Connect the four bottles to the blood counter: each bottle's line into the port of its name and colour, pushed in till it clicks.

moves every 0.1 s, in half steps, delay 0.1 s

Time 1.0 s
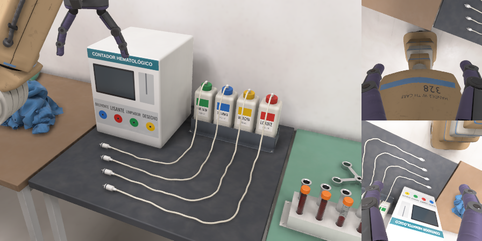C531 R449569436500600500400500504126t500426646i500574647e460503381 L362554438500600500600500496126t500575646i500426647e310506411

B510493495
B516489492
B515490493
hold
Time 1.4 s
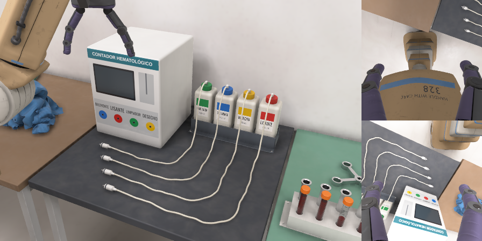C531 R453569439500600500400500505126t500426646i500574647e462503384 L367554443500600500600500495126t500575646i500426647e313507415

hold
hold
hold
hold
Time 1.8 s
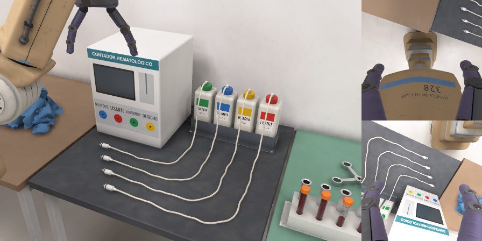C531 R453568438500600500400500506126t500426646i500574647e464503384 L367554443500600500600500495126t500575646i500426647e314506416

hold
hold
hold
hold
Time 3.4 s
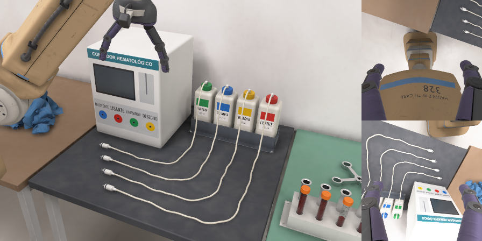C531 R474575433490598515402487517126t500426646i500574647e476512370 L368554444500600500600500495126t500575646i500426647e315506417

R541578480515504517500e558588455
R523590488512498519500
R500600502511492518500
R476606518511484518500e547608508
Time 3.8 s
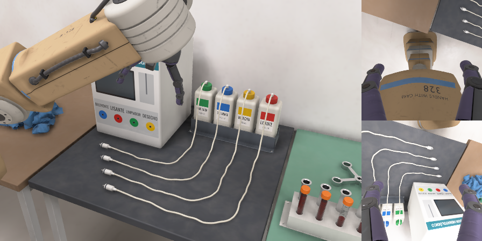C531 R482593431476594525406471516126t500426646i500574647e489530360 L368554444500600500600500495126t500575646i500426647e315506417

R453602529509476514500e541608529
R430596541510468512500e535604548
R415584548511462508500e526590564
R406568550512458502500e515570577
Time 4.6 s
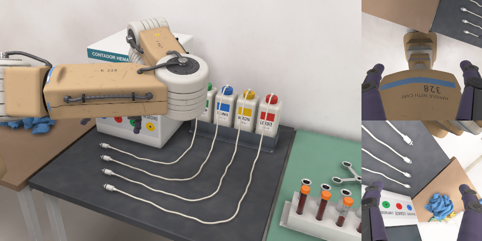C531 R451626448456588518414464464126t500426646i500574647e499565383 L367554444499600500600500495126t500575646i500426647e314506417

R433518529515454477500e481488586
R451510523513462476500e477478571
R465504520513468476500e480472559
R476502516513472478500e476474548
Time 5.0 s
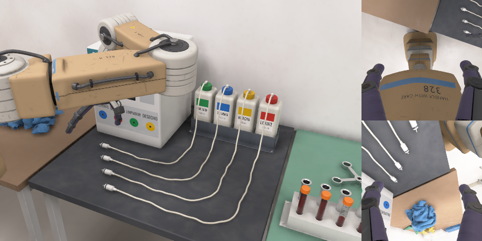C531 R439630455466593515426483435126t500426646i500574647e495563401 L367554444499600500600501495126t500575646i500426647e315506416

R485500511510476480500e480472539
R490498508508482483500e481474531
R494496507505488487500e489482522
R497496504504492493500e491490513
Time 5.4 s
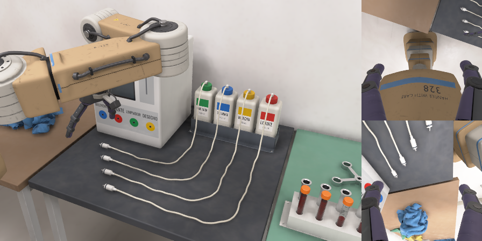C531 R436630458476596517436498423126t500426646i500574647e491557409 L368554444499600500600501495126t500575646i500426647e315506417

hold
hold
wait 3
R496496497
R495494495
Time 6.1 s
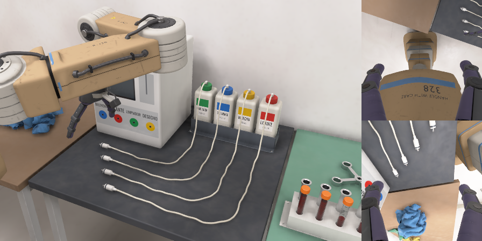C531 R437630458478596517438500422126t500426646i500574647e490556410 L368554444499600500600501495126t500575646i500426647e315506417

hold
hold
hold
R499504506t500508500i500492500
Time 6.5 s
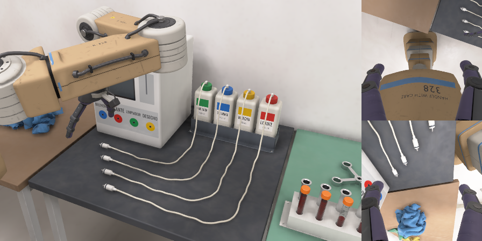C531 R436630458478596517438500422126t500426646i500574647e490556410 L368554444499600500600500495126t500575646i500426647e315506417

R497512514502498500500t500512500i500488500
R498522520502494500500t500511500i500489500
R499526526502492500500t500509499i500490499
R498530528502494500500t500506500i500489500
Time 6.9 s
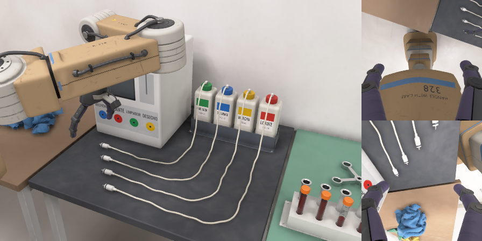C531 R436633461477596517439500420109t500437646i500563647e489557412 L368554444500600500600500495126t500575646i500426647e315506417

R496528528504494499500t500505500i500489500
R496528528504494501500t500506500i500488500
R498528528502494500500t500507500i500489497
R500528529502494500500t500508500i500489493
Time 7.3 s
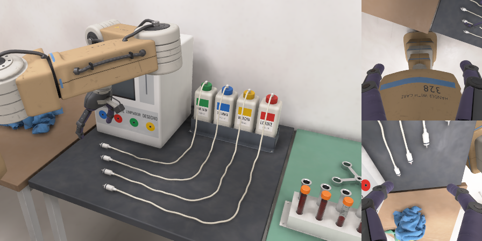C531 R436640467476596517444501417089t500444646i500550647e487560416 L368554444499600500600501495126t500575646i500426647e315506417

R499528526504492501500t500508500i500487487
R498530528504494501500t500508498i500488487
R496528528504494501500t500508495i500489491
R496528528504494499500t500508491i500490495
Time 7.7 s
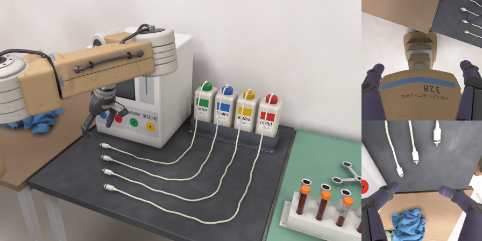C531 R436646473474595517448501415062t500454646i500533635e484563420 L368554444499600500600501495126t500575646i500426647e315506416

R498528528504494499500t500509488i500491498
R498528528504494501500t500511489
R499528526502492500500t500509493i500496500
R499528526502494500500t500507497
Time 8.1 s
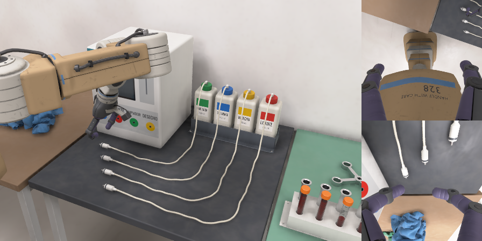C531 R436653480473595517452503412040t500467633i500523630e481567424 L367554444499600500600501495126t500575646i500426647e315506416

R498528528504494501500t500505499
R498528528504494501500t500505499
R498528528504494501500t500505500
R498528528504494501500t500506499i500496498
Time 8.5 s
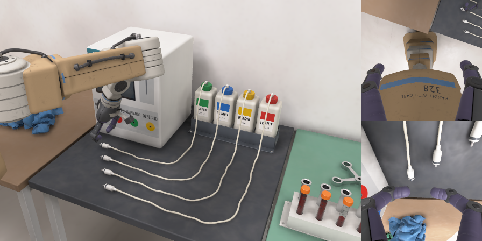C531 R436660486472594517457503410030t500475630i500521631e476571429 L368554444499600500600501495126t500575646i500426647e315506416

R496526528504494499500t500502500i500500501
R498520522502494498500t500501499i500496498
R497514514t500499501i500502501
R499506506
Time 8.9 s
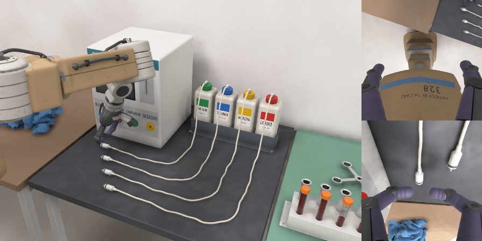C531 R436666492471594517461504408024t500479630i500519630e471574433 L368554444499600500600501495126t500575646i500426647e315506416

R500500500502500500500
R498496498
hold
hold
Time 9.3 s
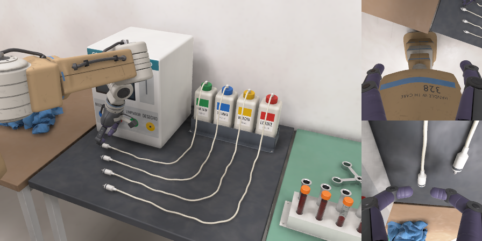C531 R436668493470594517462505408026t500478630i500521631e470575434 L368554444499600500600501495126t500575646i500426647e315506416

hold
R496510499
R495524503
R493536503500502498500
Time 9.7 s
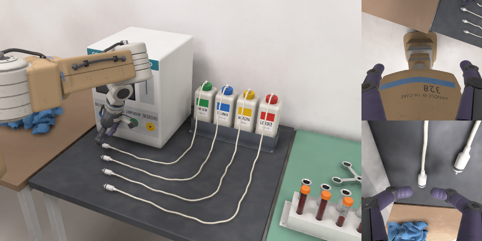C531 R436669494470594517462505408026t500478630i500521631e469576434 L368554444499600500600501495126t500575646i500426647e315506416

R491538502502502498500t500506500i500495500
R492530500
R494520501i500495500
R496508499t500503500i500495500
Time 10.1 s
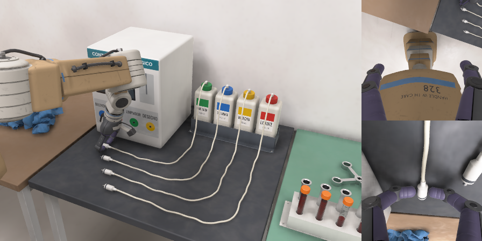C531 R434677495471594518461506408017t500483630i500517631e466581435 L368554444499600500600500495126t500575646i500426647e315506416

R498502498i500496501
Rt500503500i500496501
Rt500505496i500490495
Rt500512491i500480487
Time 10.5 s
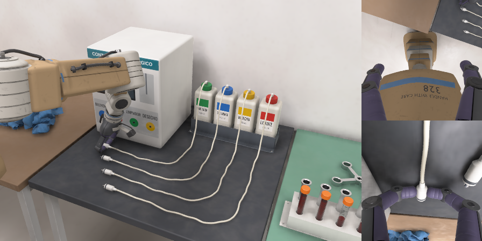C531 R434677495471594518461506408012t500485631i500514630e465582436 L367554444500600500600500495126t500575646i500426647e315506417

Rt500517486i500473479
Rt500517488i500475482
R499494496t500517489i500473482
R501480494500508500500
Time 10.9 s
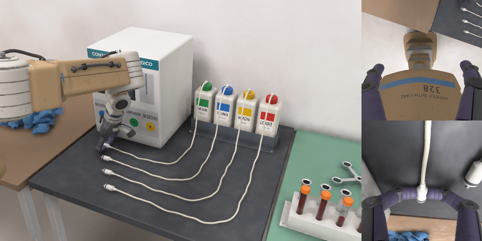C531 R434678495471594518461506408009t500487628i500513628e465582436 L368554444499600500600501495126t500575646i500426647e315506417

R504462493500520500500t500515491i500475484e522476492
R511446488500536500500t500512493i500479487
R516440483500550502500t500509496i500484492
R523446478499562504500t500508496i500486493
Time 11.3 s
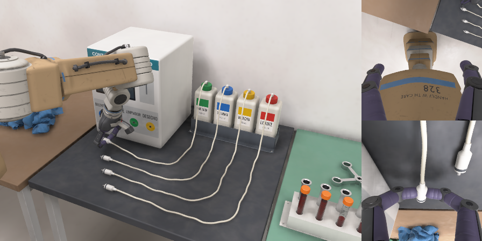C531 R436670493475594524444506418009t500487629i500512629e470577433 L368554444500600500600500495126t500575646i500426647e315506416

R525460478500566502500t500510494i500483490
R525468477498568502500t500513492i500480488
R523472476497568504500t500515490i500478485
R525474478499568504500t500516489i500475483
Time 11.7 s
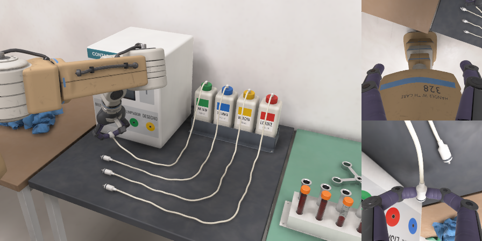C531 R442662489487594533412504453009t500486629i500512629e479575425 L368554444499600500600501495126t500575646i500426647e315506416

R526476481500566502500t500518487i500473480
R526478483498566502500e497490505
R525480489498568502500t500518488e491490513
R526488503500566502500e482498521
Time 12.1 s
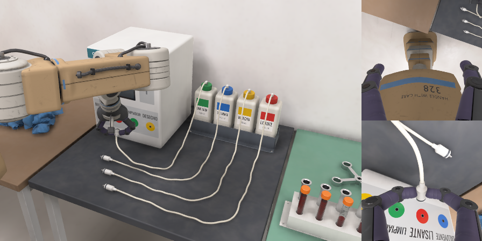C531 R448658486501594535400502500009t500487629i500512629e481574423 L368554444499600500600501495126t500575646i500426647e315506416

R525496515500560502500e474502527
R522504523498544502500t500516489i500475482
R513506525500526500500t500513492i500479486
R505504515500512500500t500509495i500484491
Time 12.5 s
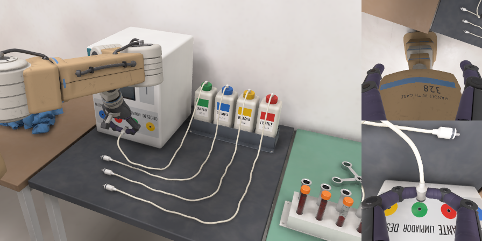C531 R454658490512594532407500536009t500486629i500512629e477573428 L368554444499600500600501495126t500575646i500426647e315506417

Rt500507496i500487493
hold
Ri500488493
hold
